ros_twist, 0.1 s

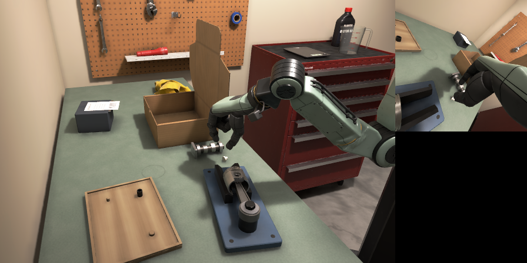R 526 -167 84, 2 -16 -99, 59 -80 14, 12, tips 19 35 148, 20 80 150, 8 52 90, -13 49 79. Base. Camera 778 496 490, -23 -85 -47, -97 25 1

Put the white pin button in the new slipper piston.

twist: {linear: {x: -0.004, y: -0.031, z: -0.028}, angular: {x: -0.21, y: 0.47, z: -1.00}}
gripper: {position: 0.003}
thumb: {thumb_x: 0.007, thumb_y: 0.041, thumb_z: -0.007}
index: {index_x: 0.009, index_y: -0.043, index_z: -0.006}
middle: {middle_x: 0.000, middle_y: -0.011, middle_z: -0.023}
ring: {ring_x: 0.000, ring_y: 0.005, ring_z: -0.027}
cmd_vel: {linear: {x: 0.000, y: 0.000}, angular: {z: 0.00}}
